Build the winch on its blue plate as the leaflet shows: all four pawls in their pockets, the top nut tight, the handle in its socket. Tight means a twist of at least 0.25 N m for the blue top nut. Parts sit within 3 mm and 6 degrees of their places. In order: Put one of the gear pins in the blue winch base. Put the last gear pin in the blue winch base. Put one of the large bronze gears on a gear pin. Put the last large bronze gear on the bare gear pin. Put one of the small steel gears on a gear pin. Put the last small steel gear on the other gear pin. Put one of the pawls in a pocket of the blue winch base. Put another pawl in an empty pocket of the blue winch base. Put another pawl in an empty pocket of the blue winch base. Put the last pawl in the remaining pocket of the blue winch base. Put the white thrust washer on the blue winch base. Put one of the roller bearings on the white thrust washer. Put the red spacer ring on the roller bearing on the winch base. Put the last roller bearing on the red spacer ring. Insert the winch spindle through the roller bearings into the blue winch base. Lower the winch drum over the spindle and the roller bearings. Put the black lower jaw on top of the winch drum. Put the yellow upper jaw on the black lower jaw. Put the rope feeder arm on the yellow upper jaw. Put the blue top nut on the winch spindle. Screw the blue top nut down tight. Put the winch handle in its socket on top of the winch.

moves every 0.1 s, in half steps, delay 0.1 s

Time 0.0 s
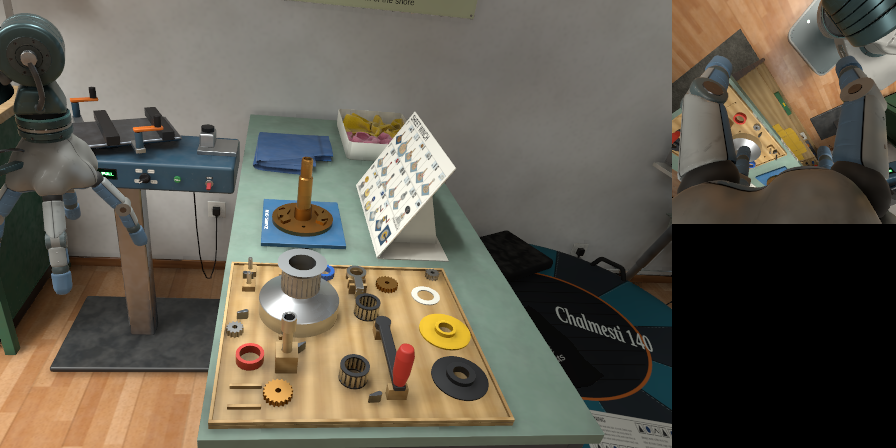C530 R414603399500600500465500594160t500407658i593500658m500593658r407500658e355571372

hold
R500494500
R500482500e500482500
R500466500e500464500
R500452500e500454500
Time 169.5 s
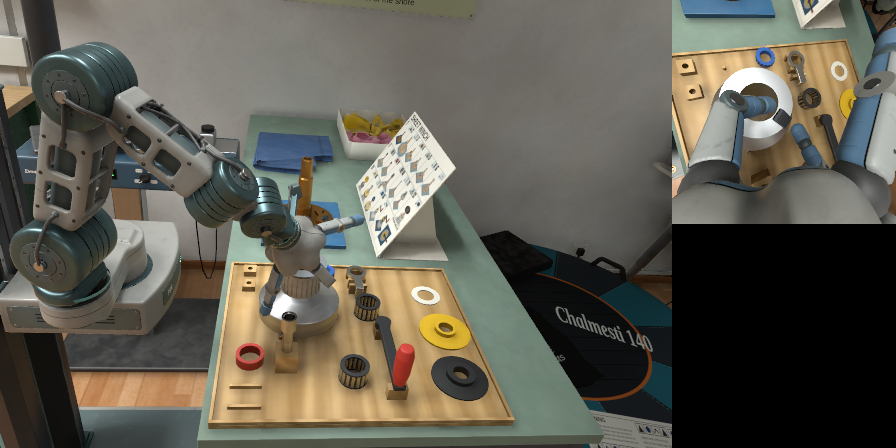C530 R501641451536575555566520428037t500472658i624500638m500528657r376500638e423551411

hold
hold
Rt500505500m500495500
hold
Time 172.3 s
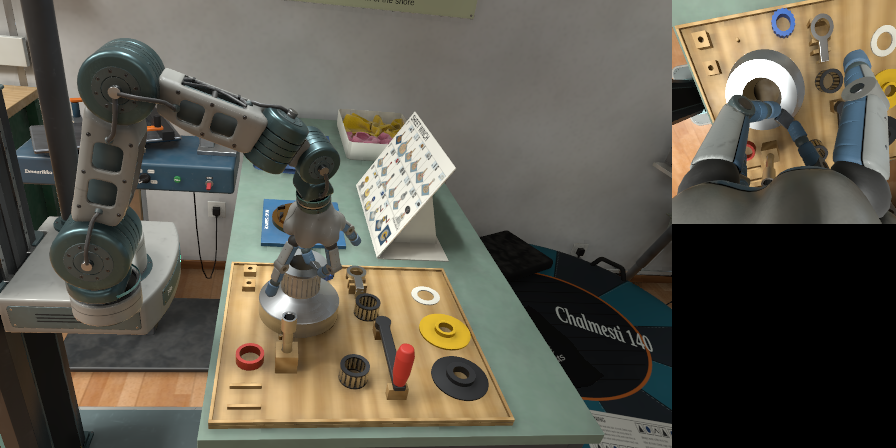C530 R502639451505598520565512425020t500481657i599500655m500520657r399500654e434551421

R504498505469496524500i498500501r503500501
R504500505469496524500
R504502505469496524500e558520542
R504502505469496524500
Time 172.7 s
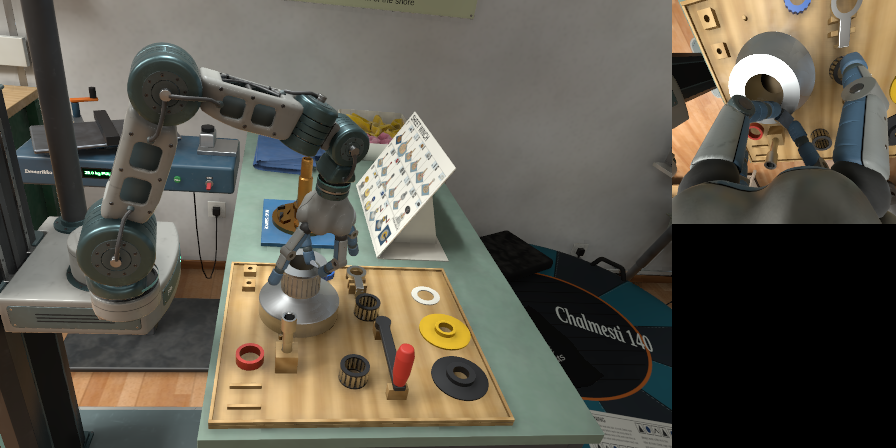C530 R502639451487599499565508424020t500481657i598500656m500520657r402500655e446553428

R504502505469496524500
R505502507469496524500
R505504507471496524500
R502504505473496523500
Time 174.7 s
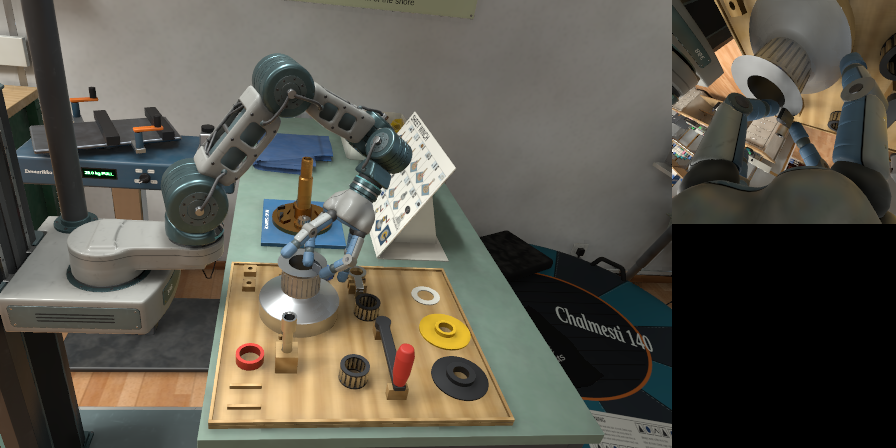C530 R503641452455579459568500426029t500477657i598500656m500524657r402500655e479562478

Rt500497500i518500488
Ri514500490r487500491
Ri510500492r491500494
Ri507500494r493500495
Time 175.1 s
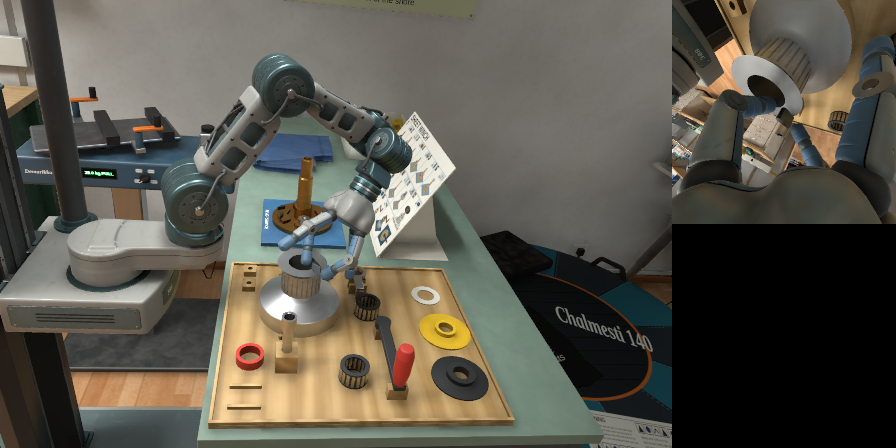C530 R503641452455579459568500426036t500472657i618500643m500527657r383500644e479562478

Rr495500495
hold
Ri501500499
R499496498505500496500
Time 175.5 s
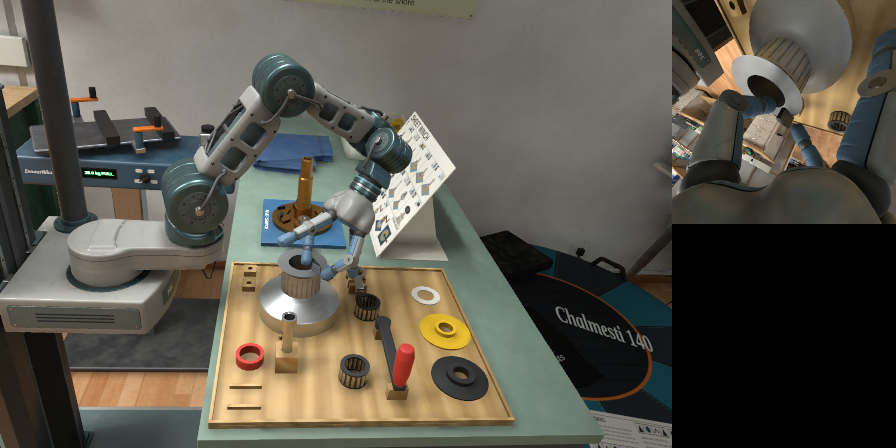C530 R503641452455579459568500426036t500472657i623500638m500527657r377500639e479562478

R499490498510500489500e454466479
R496484495518500481500
R494478496524500474500
R496474495526500471500
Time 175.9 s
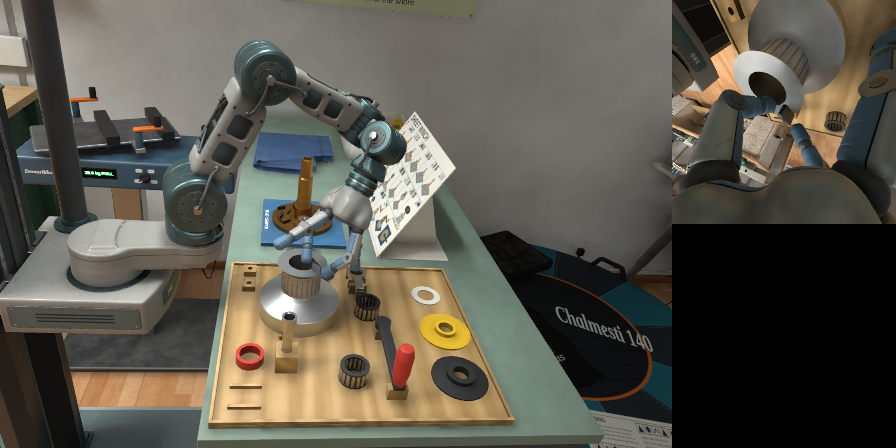C530 R503638452465588468568500426036t500472657i624500638m500527657r376500638e466554471

R496474495528500468500
R494474496530500469500
R494474496530500469500
R495476493528500470500
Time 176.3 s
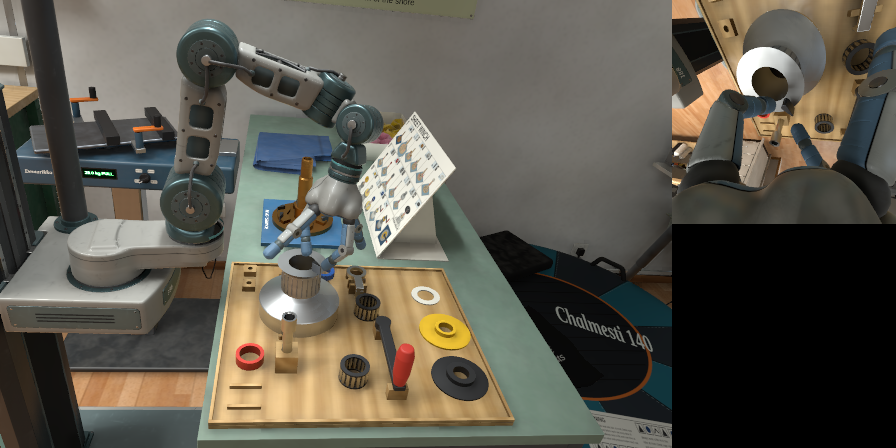C530 R502633452485598486568500426036t500472657i624500638m500527657r376500638e444548465

R498480495525500473500
R497482497522500480500
R498486496517500484500
R498492496510500489500
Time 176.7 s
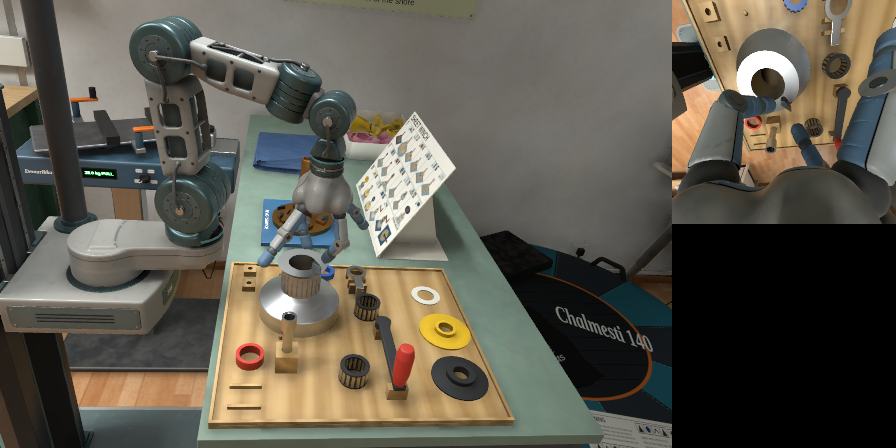C530 R502630451501600501568500426036t500472657i624500638m500527657r376500638e432549464

hold
hold
hold
Rt500496502i499500502m500504502r502500502
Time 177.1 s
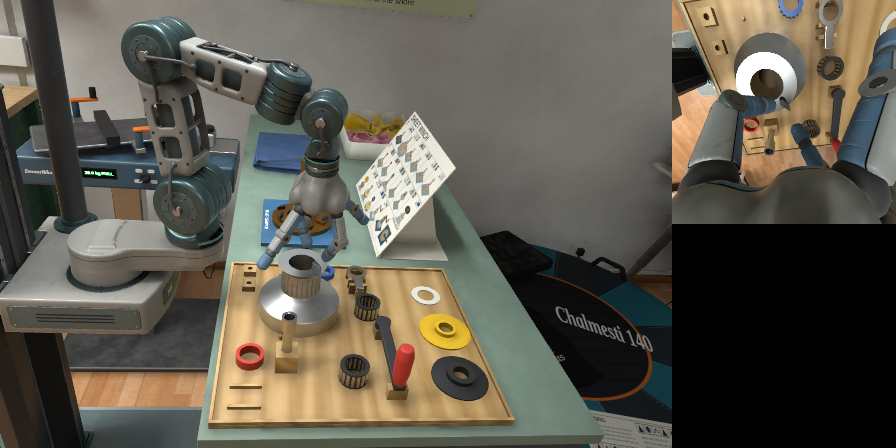C530 R502629451503600503568500426036t500472657i624500638m500527657r376500638e430549464

Rt500479506i491500508m500521506r509500508
Rt500459505i480500514m500544505r520500514
Rt500447500i473500517m500558500r526500516
Rt500457496i477500513m500545496r523500513
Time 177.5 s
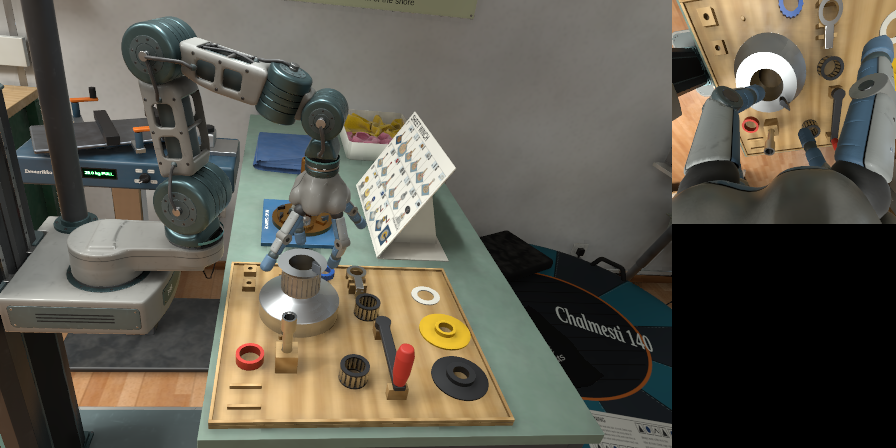C530 R502629451503600503568500426110t500434663i608500650m500564664r392500651e431549464

Rt500472494m500530494r514500507
hold
hold
R500498500t500500499i498500500m500501499r502500500
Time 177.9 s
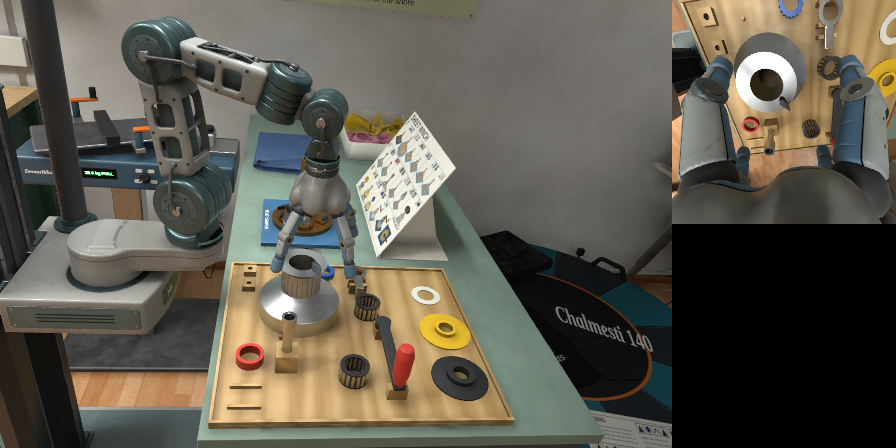C530 R502629451503600503568500426160t500407658i594500657m500592658r406500657e431549464

R501486497500492500500t500505500i494500500m500496499r506500500
R502472495500482500500t500511500i489500500m500490500r511500500
R500460491498472501500
R501456488498464501500t500504501i494500502m500495502r505500502
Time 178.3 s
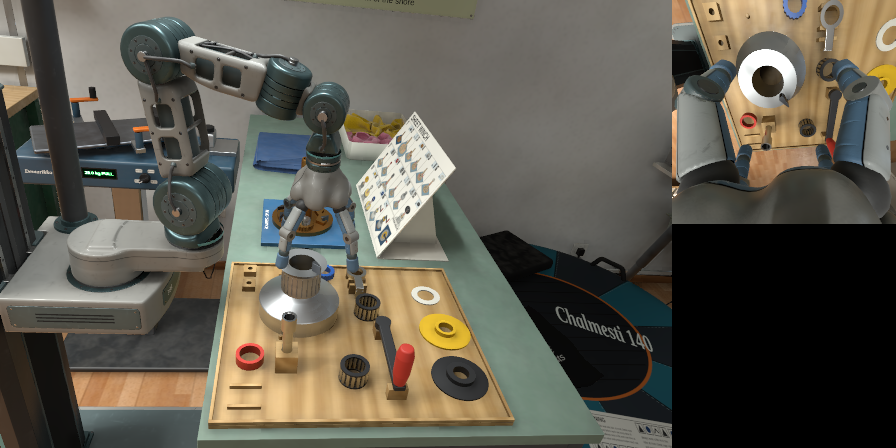C530 R502626450503600503574500432153t500415658i586500658m500586658r414500658e430549464

R501454487498462501500t500503500i497500500m500497500r503500500
R502456486498462501500t500511500i489500500m500490500r511500500
R501458488498460501500t500510499i491500499m500491499r509500499
R501462488498460501500t500510499i491500499m500491499r509500499
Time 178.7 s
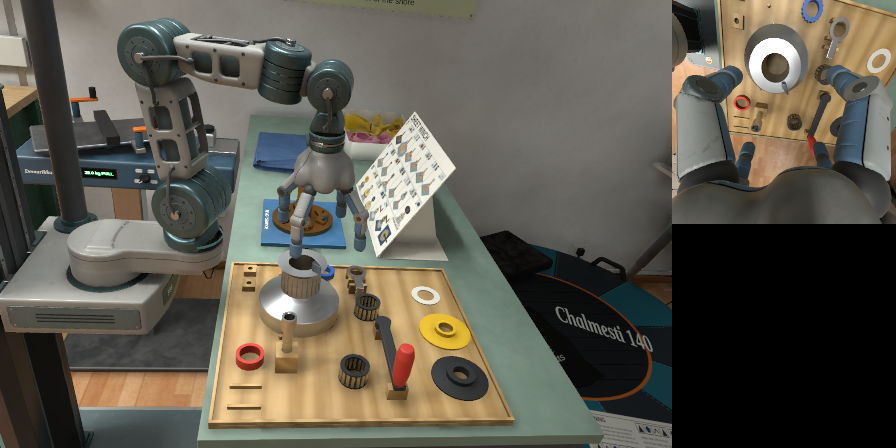C530 R502616448502600502589499455136t500424658i578500658m500579658r422500658e430549461

R502468490498460501500t500511500i490500499m500491499r510500499
R503474492498462501500t500512500i489500499m500490499r511500499
R503482497499462503500t500513500i488500500m500489500r512500500
R501490497499462503500t500512500i488500500m500488500r512500500
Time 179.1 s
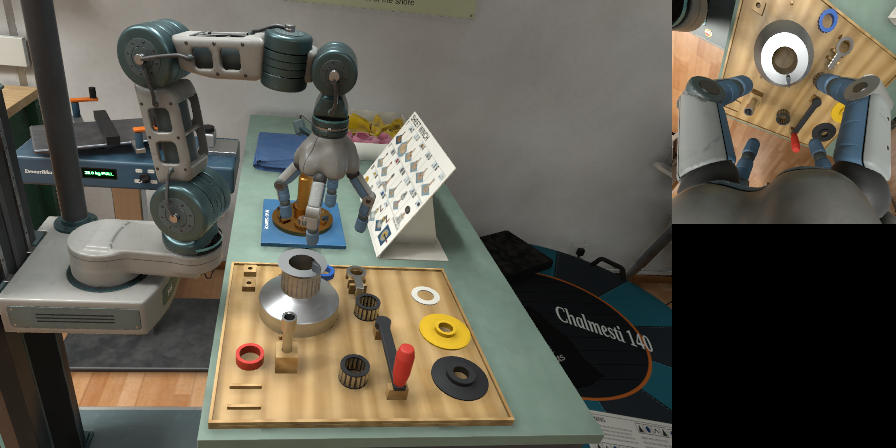C530 R503609446501600501599499486108t500439657i564500657m500566657r435500657e431549458

R500498500500460500500t500512500i487500500m500488500r513500500
R502506504500460500500t500512500i488500500m500488500r512500500
R501516506500462500500t500512500i488500500m500488500r512500500
R502526510498462501500t500512500i488500500m500488500r512500500
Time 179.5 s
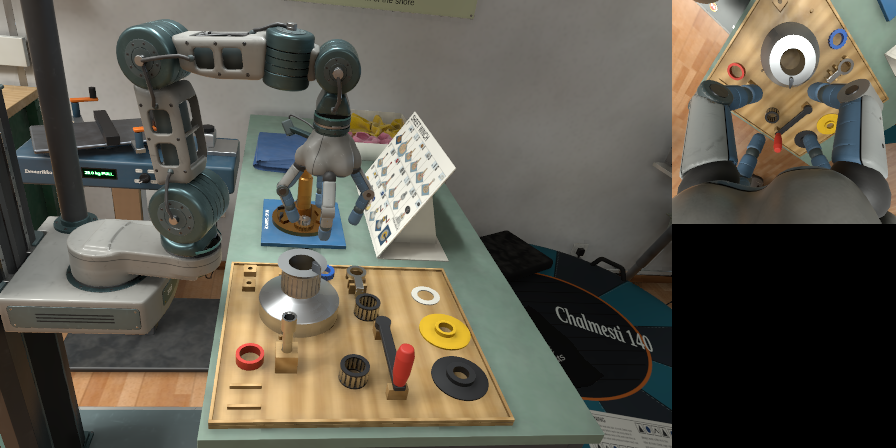C530 R503610446500600501599500515080t500454658i551500657m500552658r449500657e431549456

R501534513498462501500t500511500i488500500m500488500r512500500
R500542515500462500500t500509500i488500500m500488500r512500500
R500548515500460500500t500511500i488500500m500488500r512500500
R499552513499460498500t500510500i488500500m500488500r512500500
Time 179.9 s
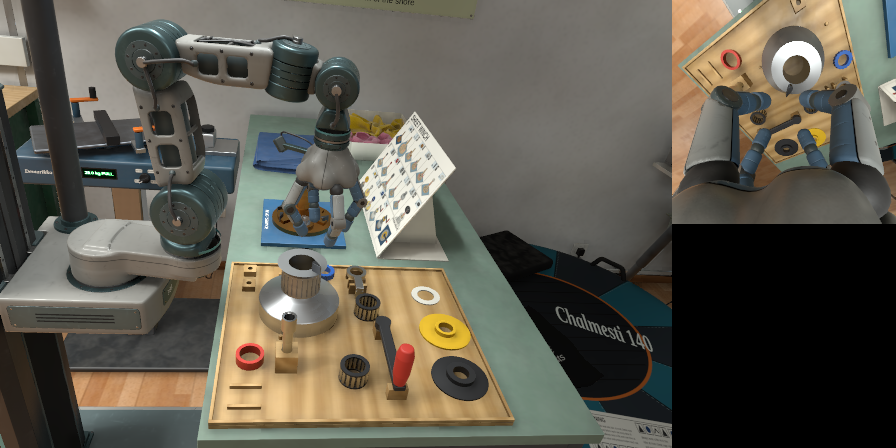C530 R503619449500600501591500542053t500466658i537500657m500539658r463500658e431549454

R499556512499464498500t500505500i488500500m500488500r512500500
R498558510500468500500t500505500i495500500m500489500r505500500
R499552507500476500500i495500500m500495500r505500500
R500542504500482500500t500502499i498500499m500498499r502500499
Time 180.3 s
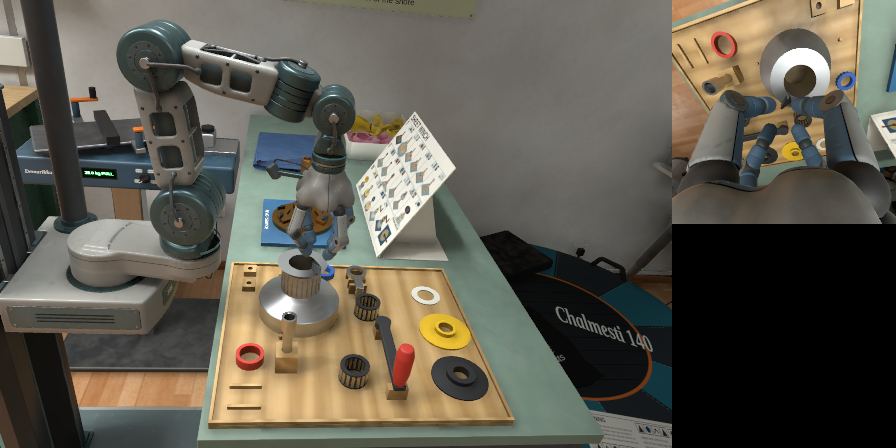C530 R503631451499600500579500562033t500474658i527500658m500526658r472500658e433549453

R499522503t500504498i492500497m500494497r508500497
Rt500502499i498500499m500497499r502500499
R500500500t500504499i495500498m500493498r506500498
Rt500505499i494500498m500493498r506500498
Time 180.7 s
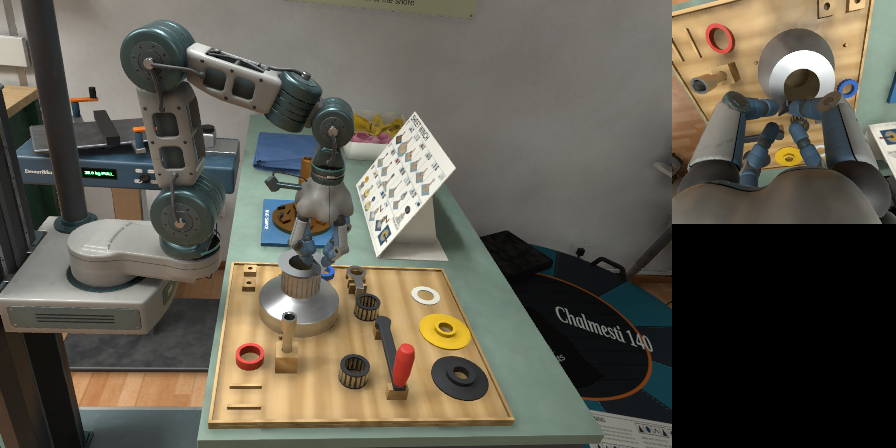C530 R503633452499600500576500565027t500477656i523500656m500523656r477500656e433549452

Rt500504499
R500506500500502500500t500496502i504500502m500504502r496500502
R501518502499508498500i506500503
R501526502499510498500t500495502r494500503
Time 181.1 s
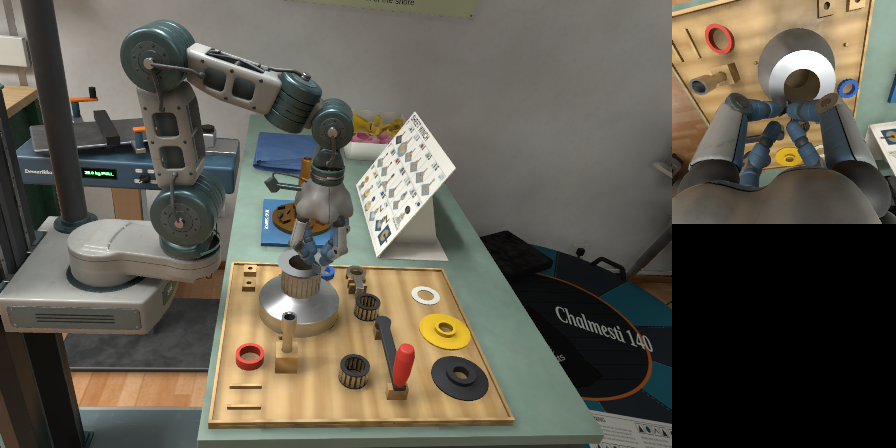C530 R503635452500600500578500563025t500477657i522500656m500521656r478500656e434549452

R499524503
R498516501
hold
hold
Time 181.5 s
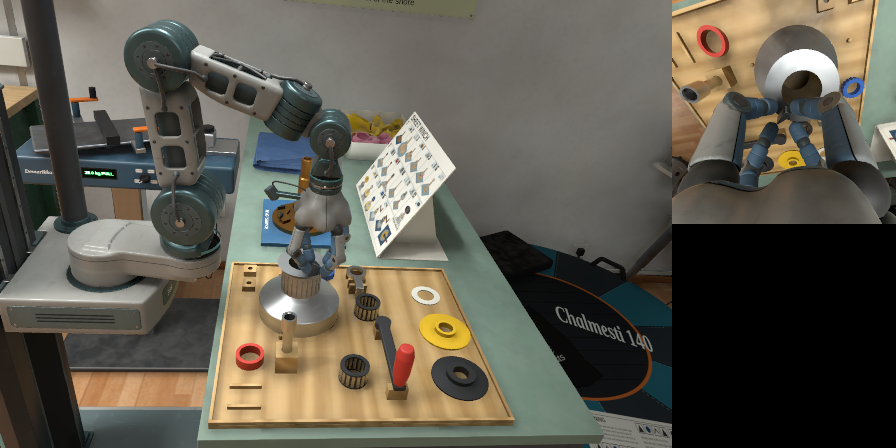C530 R503639452500600500579500561029t500475658i524500657m500524657r475500657e435549453

Rt500505500i495500500m500496500r505500500
hold
Rt500505500i495500500m500496500r505500500
Rt500506500i495500500m500496500r505500500
Rt500505500i500500499m500496500r501500500
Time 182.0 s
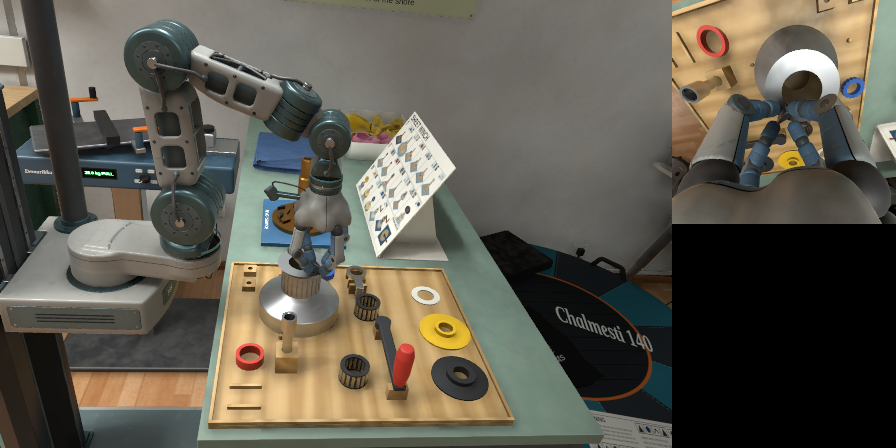C530 R503639452500600500579500561020t500481658i520500658m500520657r479500658e435549453

Rt500506499i500500499m500496500r500500499
Rt500506500i500500499m500496500r500500499
Rt500505500m500496500
Rt500499500m500495500
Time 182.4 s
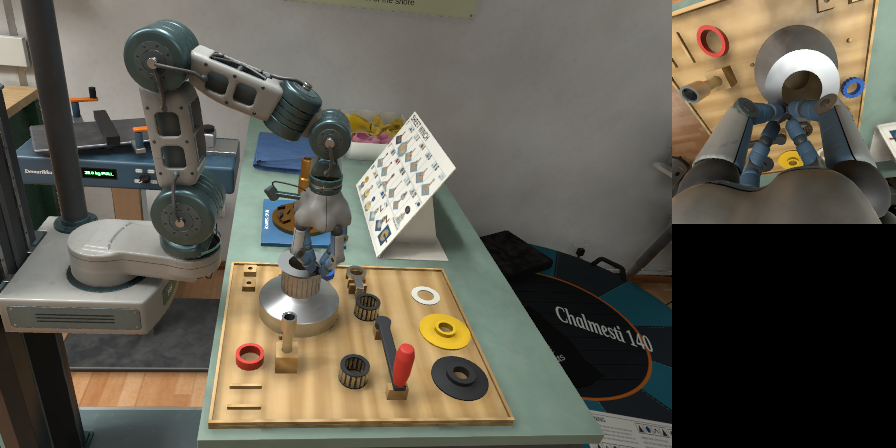C530 R503639452500600500579500561010t500487657i521500657m500516657r479500658e435549453

Rt500498500m500495500
Rt500501500m500499500r501500500
Rt500507497i492500496m500494496r508500496
Rt500512495i486500493m500488492r515500493
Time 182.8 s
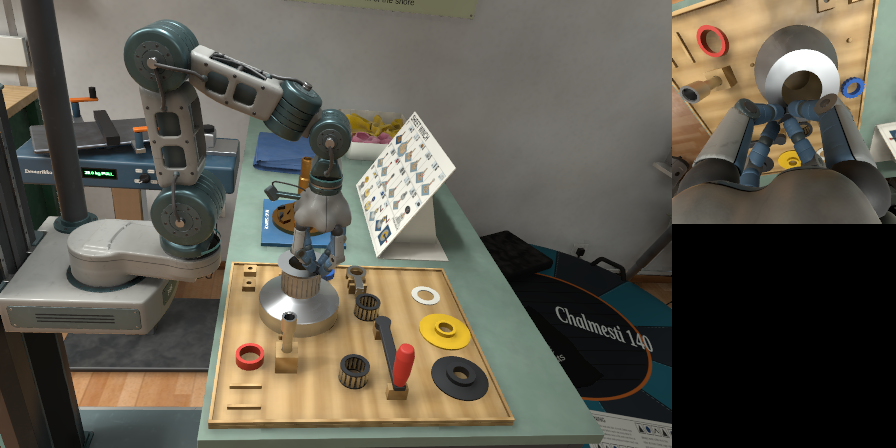C530 R503639452500600500579500561006t500488658i521500657m500512658r479500658e435549453

Rt500513493i482500491m500483489r519500490
hold
Rm500484491
Rm500485491
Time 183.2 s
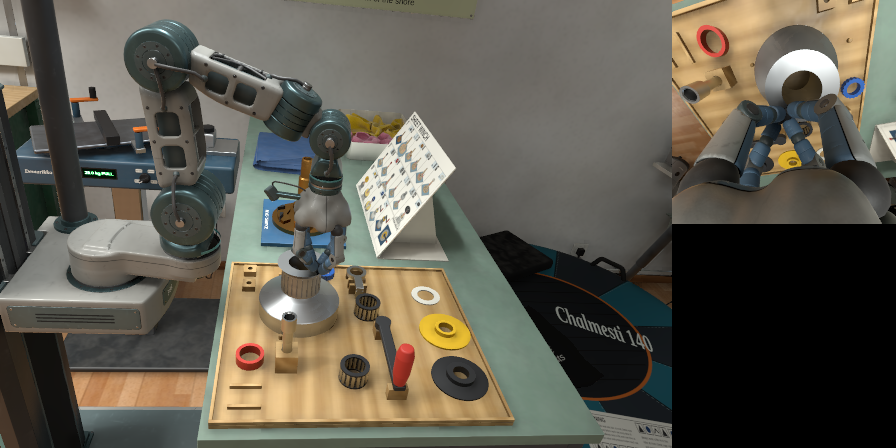C530 R503639452500600500579500561002t500490657i519500656m500511656r481500657e435549453

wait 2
R503478503500498500500
R508456509500492500500
R520436526500480500500
R529428540500470500500
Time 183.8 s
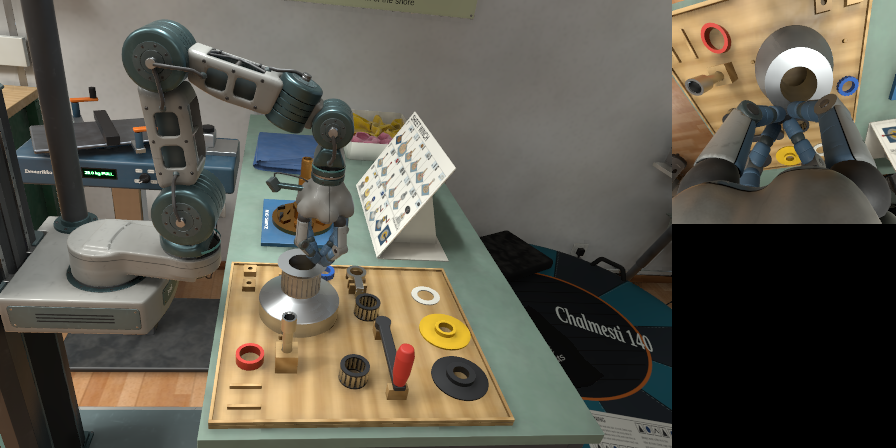C530 R504631454500600500575500566002t500490657i519500656m500511656r481500657e434549453

R534428548500464500500
R534434553501460502500
R532450558501460502500
R526468565500460500500i483501492r517501492
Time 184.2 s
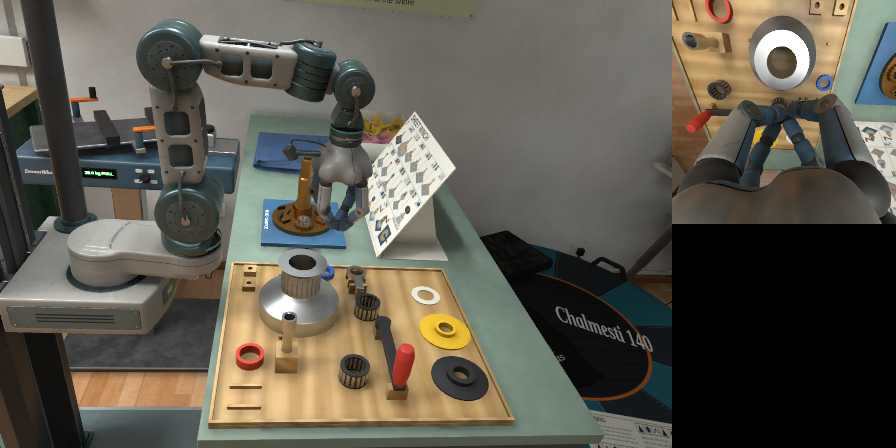C530 R511617465500600500555500584002t500490657i519500656m500511656r481500657e440548455

R523484571500460500500i483501492r517501492
R517494573498460501500i483501492r517501492
R515504574498460501500i483501491r517501491
R512510578498460501500i483501491r517501491
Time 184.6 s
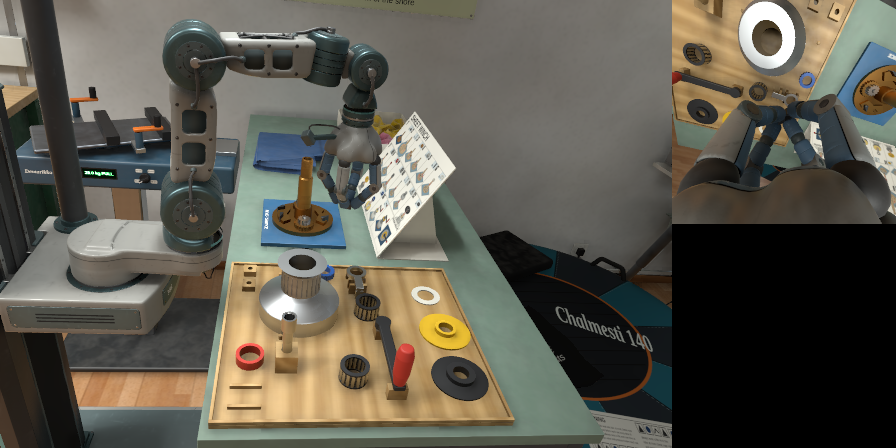C530 R515615478499600499532501595002t500490657i519500657m500511656r481500657e445548458

R509516579500460500500i483502491r517502491
R509520581500460500500i483502491m500485492r517502491
R508524582498460501500i483502491r517502491
R506526583498462501500i483502491r517502491
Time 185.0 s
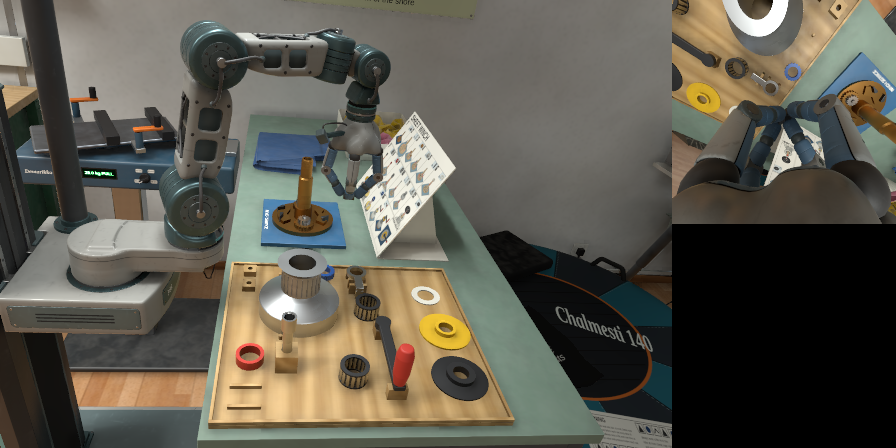C530 R517619494499600498504502600002t500490657i519500657m500511656r481500657e451549465

R506530583498462501500i483502491r517502491
R504530583498460501500i483502491r517502491
R504534583498460501500i483502491r517502491
R504536583499460503500i483502491r517502491
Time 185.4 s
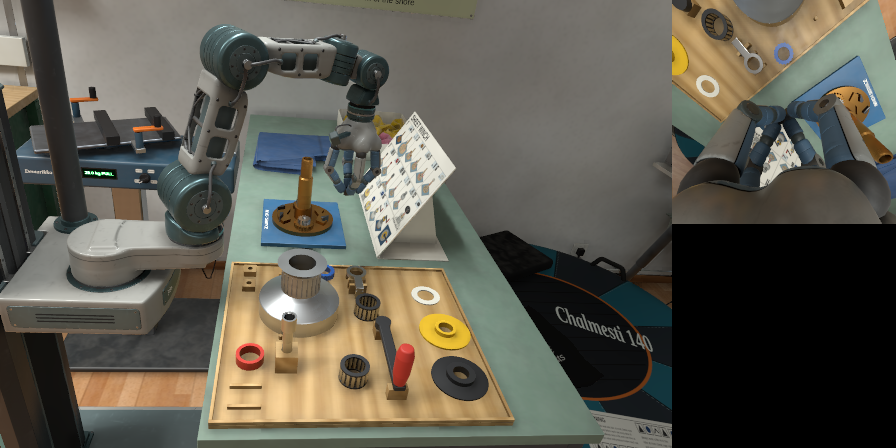C530 R518626514498600495472504596002t500490657i519500657m500511656r481500657e460552478

R502536584499460503500i483502491r517502491
R502536584499462503500i483502491r517502491
R500538583498462501500i483502491m501486492r517502491
R501538581501460502500i483502491m501486492r517502491
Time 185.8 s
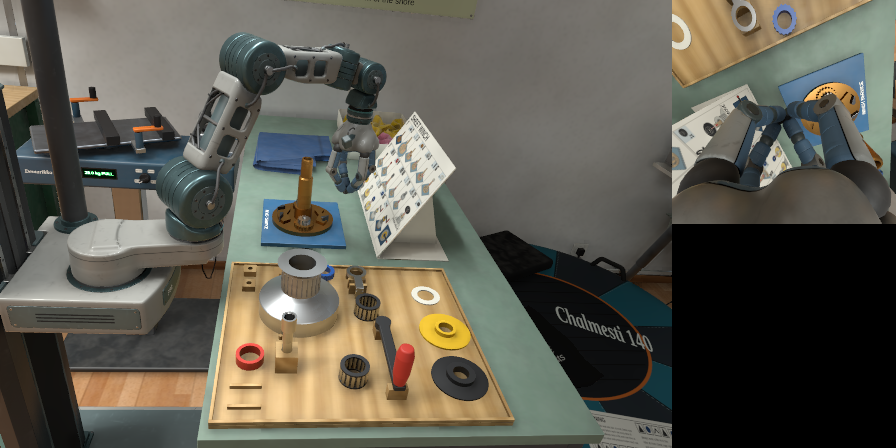C530 R519634531498600493446505584002t500490657i519500657m500511656r481500657e466558490

R499538577499460503500i483503491m501486492r517503491
R497536573499462503500i483503491m501486492r517503491
R494536570499462503500i483503491m501486492r517503491
R491536565499460503500i483503491m501486492r517503491
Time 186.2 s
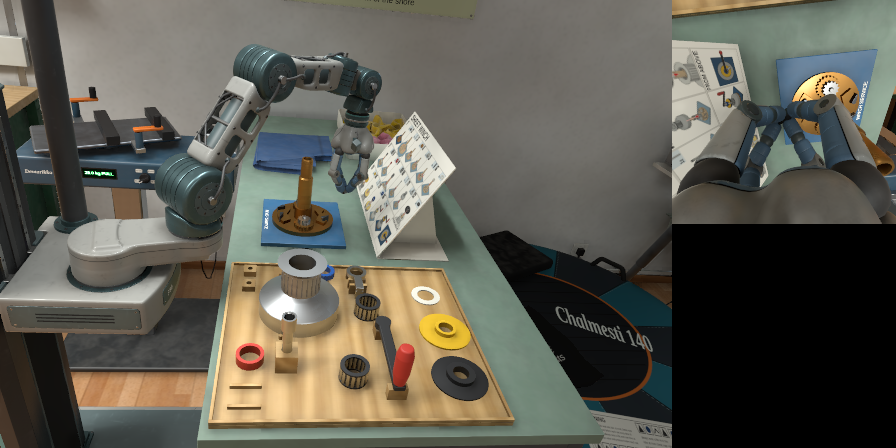C530 R518642547497600491424504565002t500490657i519500657m500511656r481500657e469565503

R489536559499460503500i482503491m501486492r517503491
R487536556500462504500i482503491m501486492r517503491
R482536547500462504500i482503491m501486492r517503491
R478536534500462504500i482503491m501486492r517503491
